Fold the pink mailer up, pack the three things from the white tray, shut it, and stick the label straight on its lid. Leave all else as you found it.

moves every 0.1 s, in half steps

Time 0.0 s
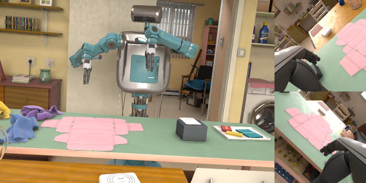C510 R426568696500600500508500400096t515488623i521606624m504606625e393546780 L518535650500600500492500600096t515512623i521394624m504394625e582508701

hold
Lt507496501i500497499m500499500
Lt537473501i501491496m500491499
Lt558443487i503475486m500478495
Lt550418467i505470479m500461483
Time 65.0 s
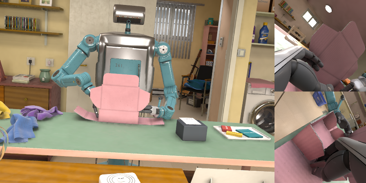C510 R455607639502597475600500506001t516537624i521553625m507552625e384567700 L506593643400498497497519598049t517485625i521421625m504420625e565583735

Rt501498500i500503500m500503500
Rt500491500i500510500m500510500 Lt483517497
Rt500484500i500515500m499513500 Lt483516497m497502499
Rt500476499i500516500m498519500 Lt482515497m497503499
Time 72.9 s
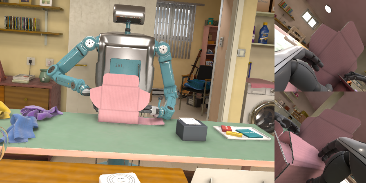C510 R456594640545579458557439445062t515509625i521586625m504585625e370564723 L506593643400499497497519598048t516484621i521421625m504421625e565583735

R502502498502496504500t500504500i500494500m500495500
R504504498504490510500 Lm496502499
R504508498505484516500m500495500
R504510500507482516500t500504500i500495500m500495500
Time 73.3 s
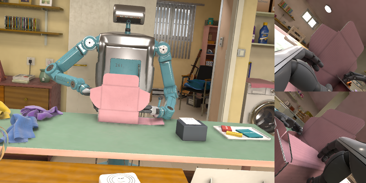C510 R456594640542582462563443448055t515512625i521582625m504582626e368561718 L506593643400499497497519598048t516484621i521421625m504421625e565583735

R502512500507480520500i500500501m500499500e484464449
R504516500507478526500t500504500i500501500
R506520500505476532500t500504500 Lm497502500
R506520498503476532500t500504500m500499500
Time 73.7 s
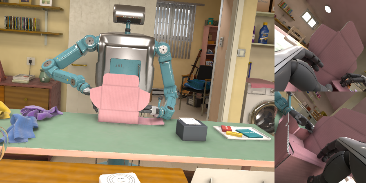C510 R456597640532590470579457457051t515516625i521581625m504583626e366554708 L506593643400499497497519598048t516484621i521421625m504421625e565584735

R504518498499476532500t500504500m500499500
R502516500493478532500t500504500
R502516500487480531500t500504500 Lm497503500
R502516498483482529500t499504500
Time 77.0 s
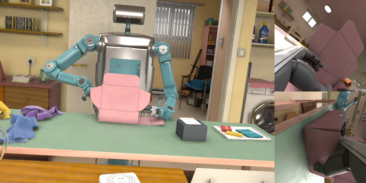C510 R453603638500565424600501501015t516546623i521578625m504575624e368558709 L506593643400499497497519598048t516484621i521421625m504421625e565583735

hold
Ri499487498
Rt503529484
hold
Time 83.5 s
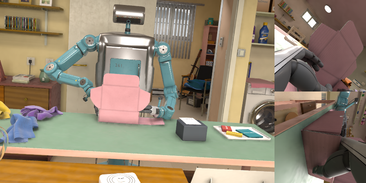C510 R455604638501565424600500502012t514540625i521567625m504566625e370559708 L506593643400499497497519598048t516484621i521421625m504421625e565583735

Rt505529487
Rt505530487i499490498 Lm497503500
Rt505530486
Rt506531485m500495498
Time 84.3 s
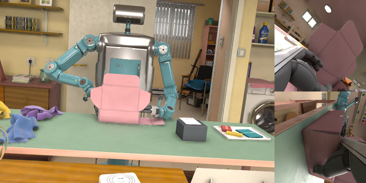C510 R454604638501565424600501501008t514542625i521565625m504564624e370559708 L506593643400499497497519598048t516484621i521421625m504421626e565583735

Rm500495499
hold
hold
hold
Rt506531484
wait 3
Rt506530485
Rm500496498 Lm497503499
hold
hold
Ri499492497
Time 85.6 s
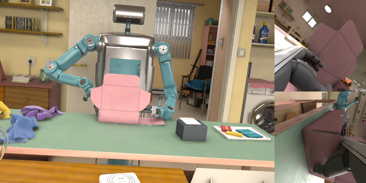C510 R454604638500565424600501501007t515542624i521565625m504564624e370559708 L506593643400499497497519598048t516484621i521421625m504421625e565583735

hold
Rt506529486
Ri500493498
Lm497502500
Rm501496499
hold
Lm496502500
hold
Ri499494499m500497499
Rt505528487
Rm499497499
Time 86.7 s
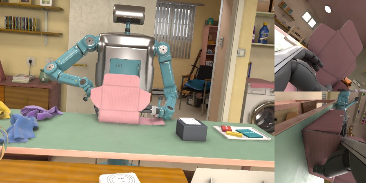C510 R454604638500565424600501501007t515542624i521564625m504564625e370559708 L506593643400499497497520598049t515484621i521421625m504420625e565583735

Ri500494498
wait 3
Lm497503500
Ri500495499 Lm497503499
R508502500t503518492i499494498
Rt503524489i499487496m500494498
R506502500t505533482i499480492m500490496
Ri499482493 Lm498503500
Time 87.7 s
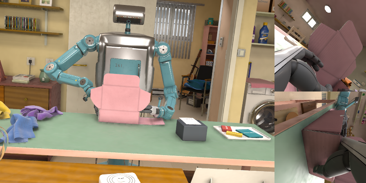C510 R454604638500565424600501501004t514542624i521561624m504562624e370559708 L506593643400499497497520598049t515484621i521421625m504421625e565583735

Ri499485494m501493497
hold
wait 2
R504508500494498498500t505530485i500487495m500494498
R504514502492498500500t504526488i500490497m500496499
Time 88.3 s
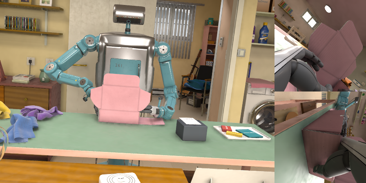C510 R454604638501565424600500501004t514542624i521561624m505561624e370559709 L506593643400499497497519598049t515484621i521421625m504421625e565583735

R502520502494498500500t503523490i499492498m500497499
R502524502t503521491i499493498
R502528502t503519492m500497499 Lm497503500
R502530500t504518493i500494498m500498499
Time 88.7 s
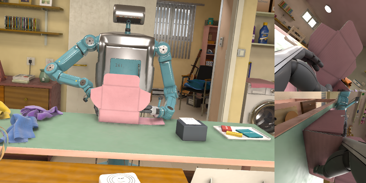C510 R454604638500564424600500501005t513542624i521561624m505562624e370560709 L506593643400499497497519598049t515484621i521421625m504421625e565583735

R502532500t504517493
R500532500i500495498
hold
Rt505517494i500496499
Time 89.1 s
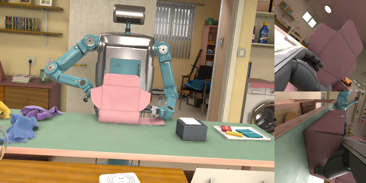C510 R455605638501565424600500501005t511541624i521560624m505561624e370560709 L506593643400499497496519598048t515484621i521421625m504421625e565583735

Rm500499500
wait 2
Rt505516494
R498522498t503508498i500498500 L500508504t489517499i500495500m496496500e516494503
R496506496t501500500i499500500m500500499 L500482504m496495500
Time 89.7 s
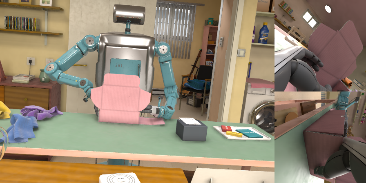C510 R455605638501566425600500501006t511540624i521561625m505561624e370560709 L506592643400499496496519598052t513486621i521418625m502420625e565583736

R496500494t500499500i500501500m500501500 L514456507507502488500m497495500
R496500494t500498500i500501500m500502500 L534434508507502474500t493513498m498495499
R498500498498498500500t499498500i500502500m500503501 L554436510508502460500t504501503i500502500m503499500
R500498502510498500500t499497500i500503500m500503500 L564458511508500452500t509486504i500508500m504504500
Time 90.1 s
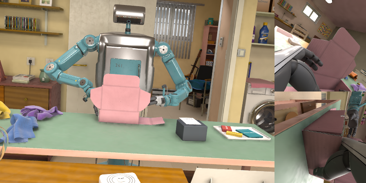C510 R455604638501566425600500502011t511538625i521563625m505564624e370559709 L514582645402521498500513599067t508499622i521417625m502416625e586574736

R500496504520500503500t501488499i500510500m500509500 L568476511506502448500t509497503i500499500m504500500
R500494504524500503500t503482500i500515501m500514501 L568484509506502446500t505498501i500497500
R502496504526500501500t503479500i500519501m500518501 L570488509506502446500t502500500
R502496504526500501500t502480500i500519500m500519500 L570490509506502446500
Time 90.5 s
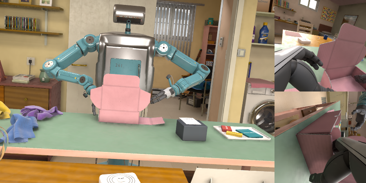C510 R455603639500578437600502502047t514519625i521581626m505580625e369555702 L528580647417556500506508599062t515493624i521416625m504415625e610544728

R502494504526500501500t501481500i500519500m500519500 L564498507506504446500
R504496504526502501500t501482500i500518500m500518500 L560506503506504446500
R504496502528502503500t501484500i500514499m500515500 L558514499504506446500
R504498502528500503500i500506499m500507500 L556522497503506444500
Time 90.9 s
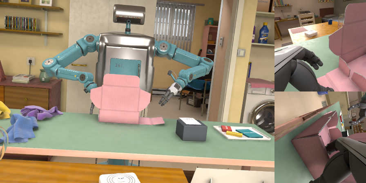C510 R455603640498588453600503501090t515497625i521602625m504602625e370551696 L542582648444583505511501599061t515491624i521416625m504415625e615532727

R504496502526500501500i500499500m500501500 L552530496503508444500
R504498502526502501500m500497500 L550536496502508446500
R504498502526502501500i500500499m500497500 L542552496500508452500
R506498502526502501500i500502499 L528578497500506466500
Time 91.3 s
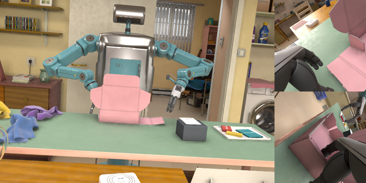C510 R456602642497595470600504501089t515494625i521596627m504600625e373549691 L553592647478597508516496599061t515491624i521416625m504415625e614534724

R506498502526502503500 L512590501501504480500e484538489
R504498502526502503500 L502580500
R504498502526502501500 L498554500
R504500502526502501500 L498526502
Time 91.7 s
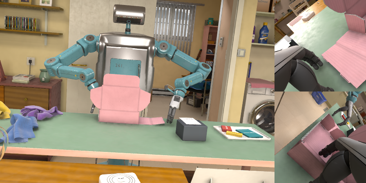C510 R457602643495599489600505501088t515494625i521595627m504600625e376549686 L554606647483598509517494598061t515491624i521416625m504415625e611541723

R504506504522500501500
R504520508
R502530508
R500530506
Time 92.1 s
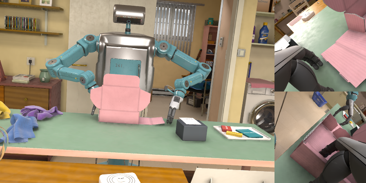C510 R457606645495600496600505501088t515494625i521595627m504600625e379550685 L554606647483598508517494598061t515491624i521416625m504415625e611542723

R500524502
R500520500i501505498
R498520500i501506497
Ri501508496m499501501
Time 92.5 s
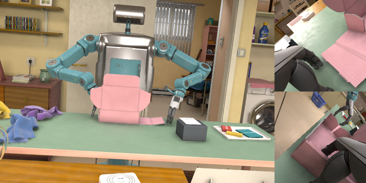C510 R458607644497600495600503501087t515494625i521594627m505598625e379551686 L554606647483598508517495598061t515491624i521416625m504415625e611542723

Ri501509495 L500502498
R498520502i501509495m498501501
Ri500506497
Ri500499501m498503501
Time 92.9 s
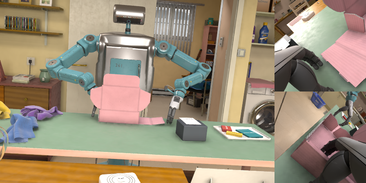C510 R458607645498600495600502501092t515494625i522604623m504597624e379551686 L554606647483598508517495598061t515491624i521416625m504415625e611542723

Ri499496503
L500502496
Rm499504502
hold
Rm499505502 L500500498
Ri500499500
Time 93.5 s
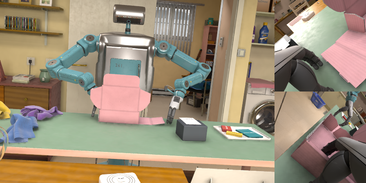C510 R458607645498600495600502501090t515494625i521600625m504598625e379551686 L554606647483598508517495598061t515491624i521416625m504415625e610542723

hold
Rm499506502 L498502498500500498500
L492508494498502492500
Rm498506502 L482512489497504486500
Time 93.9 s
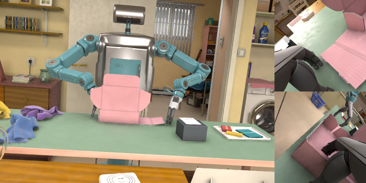C510 R458607645498600495600502501090t515494625i521599625m504598625e379551686 L553607647487599508517495598061t515491624i521416625m504415625e610543722

L478510491
Rm498507501 L482506495
L488504497
L492502500m500499501
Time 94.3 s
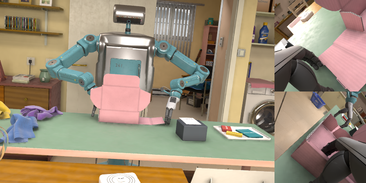C510 R458607645498600495600502501089t515494625i521599625m504598626e378551686 L551607645491599506517495598060t515491624i520417625m504416624e608546720

Rm498508500 L494498502498502506500
L494492502492502510500i502498500
Rm498508500 L494488502483502515500
Rm498508500 L492486502477502519500i503498500
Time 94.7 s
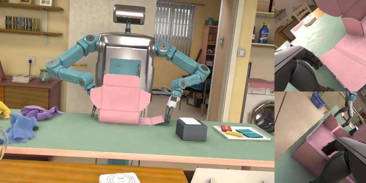C510 R458607645498600495600502501090t515494625i521599625m504598625e378551686 L550605646483599498517505598060t515491624i520417625m504415625e609545723

Rm498508501 L490486504475502521500
Rm498508501 L486484501473504521500i502497500
Rm498509501 L482486501475504519500
L478486501477504517500
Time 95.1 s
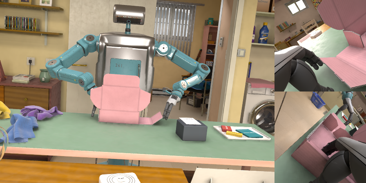C510 R458607645498600495600502501090t515494625i521599625m504599625e378551686 L547602645471594481517525595061t515491624i521415625m504415625e611544730

L472490501479504513500
L466496500482504509500
L460500498484502505500i501500500
L454502498486500503500
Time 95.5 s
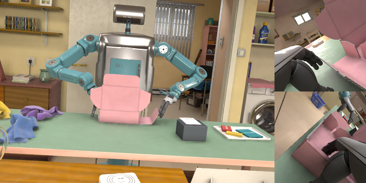C510 R458607645498600495600502501090t515494625i521599625m504599625e378551686 L540600645465588469516538591062t515491624i522414625m504415625e608551735

L450504500486498501500i501502500
Rm498509500 L450500500484496499500
Rm498510500 L454492498476494499500
L458486498468492499500i500501501
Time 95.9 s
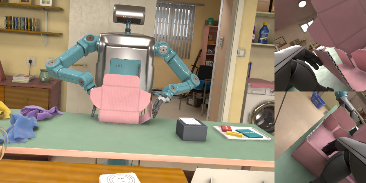C510 R458607645498600495600502501090t515494625i521599625m504599625e378551686 L530599644466583455513551585061t515491624i521415625m504415625e598563741

L460486498462492498500
L462488496462494496500
L464488496468496493500
L464488494474502491500
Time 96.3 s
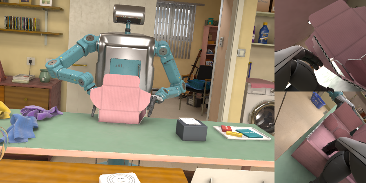C510 R458607645498600495600502501090t515494625i521599625m504599625e378551686 L523595643471571435512570571060t515491624i521416626m504415625e579576752

L464486492482512491500
L464486492492522492500i501499499
L462486490500530492500e569472427
L462490490504532490500e578460411
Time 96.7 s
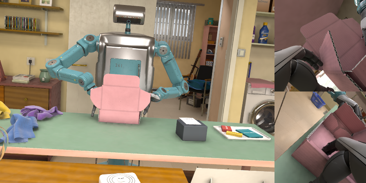C510 R457607645498600495600502501090t515494625i521599625m504599625e378551686 L515592642465569437527572564061t515491624i522416625m504415625e582576746

L468496491507534488500
L472502493511534488500
L478506491513536487500
L482508489513532487500
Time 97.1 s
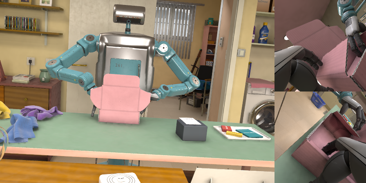C510 R457607645498600495600502501090t515494625i521599625m504599625e378551686 L509592641458576451549565559061t515491624i521415625m504415625e595564726

L492506492508520490500
hold
Rm497510501 Li500501501
hold
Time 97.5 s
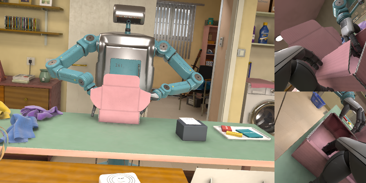C510 R458607645498600495600502501090t515494625i521599625m504599625e378551686 L508593641457579455554562558061t515491624i521415625m504415625e599558718

hold
L494506496502508492500t500495500i500504500m500505500
L492508496505516486500
Rm498510500 L492508496507518484500t500495500m500505500
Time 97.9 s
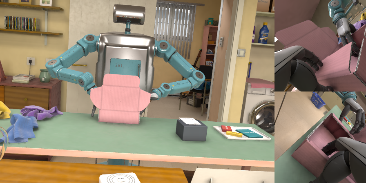C510 R458607645498600495600502501090t515494625i521599625m504599626e378551686 L507593641459582459561558555055t515488624i521417626m504418625e600555714

L492510498509518482500t500496500i500505500m500505500
L492514498507520478500t501495500i500503500m500502500
L494518498507524472500t501494500i500503500
L494520498505524468500
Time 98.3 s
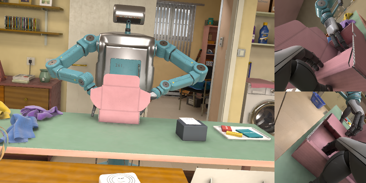C510 R458607645498600495600502501090t515494625i521599625m504599626e378551686 L506596641468589468577544546049t515484624i521421626m504419625e601542700

L496520498502524466500t501494499i500503499m500504499
L498520498498522466500
Rm498510500 L500520500491520468500t501495500i500503500m500505500
L500518500487518469500i500503500m501505500
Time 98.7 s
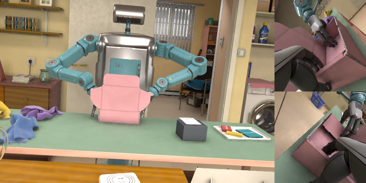C510 R457607645498600495600502501090t515494625i521599625m504599626e378551686 L506600641485593468591526532041t515479624i521424625m504422625e597530688

L500516498483518471500t500497500i500503500
L502514496479518473500t500496500i500504500m500504500
L504514498477516475500m500503500
Rm498510499 L504514498473514479500t500497500i500504500m500503500e492508496
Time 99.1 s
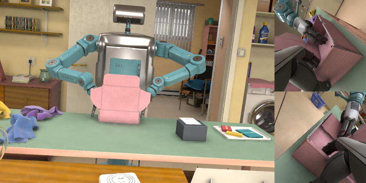C510 R457607645498600495600502501090t515494625i521599625m504600625e378551686 L507602640498589454598512518033t515475624i521426625m504427625e594528684

L506514496471512481500t500497500i500504500m500503500
L506510496467512484500t500497500i500504500m500503500
L504508498467512486500t500497500i500504500m500503500
L504506498478508493500t500496499i500505499m500503500
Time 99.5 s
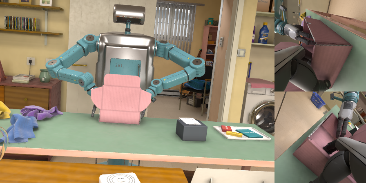C510 R458608644498600495600502501094t515494625i521600625m503606624e379551686 L508603639502576435600504508028t516473624i521429625m504431625e594533686

Rm500504501 Lt500494499i500506499m500503500
Rm501500502 Lt500493498i500506499m500503499
R500500498500500500500m501496502 Lt500492498i500506499m500503499
Ri501498501m501494502 Lt501491498i500506499m500503499
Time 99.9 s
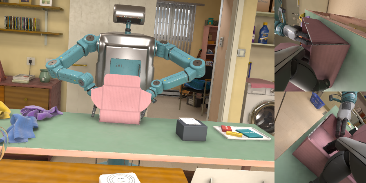C510 R458607644500600495600500501094t515494625i521600625m503607626e378551687 L509603639502575434600504507022t515470623i521432625m504434624e594534687

Rm501492501 Lt501491498i500507499
R500502500m501493500 Lt501491498i500507499m500503500
Rm501493500 Lt501490497i500508498
Ri499501500m501494500 L500500500t501489497i499509497m500504499
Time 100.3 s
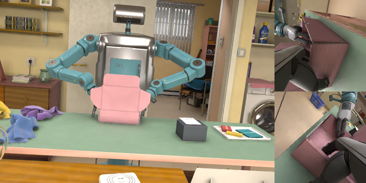C510 R458607644499600495600501501091t515494625i522599626m504602625e379551686 L508603639501575434600504507019t515468623i521434625m504435625e594534687

Ri499501499m501494500 L500502502490504498500t501488496i499510497m500505498
L500502504476508493500t501487496i499511497
L502502502474506493500t501485496
L504500498482504493500t501485495i500512497
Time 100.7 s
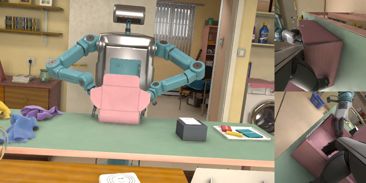C510 R458607644499600495600501501090t515494625i521599625m505599625e379551686 L508603639501566425600501503017t516467623i521434625m504437624e595538690

Rm500497501 Lt501484495i500513497m500505499
Lt501483494i500515495m500506498
Lt501482494i499516495
Lt501480493i499517495m500506498
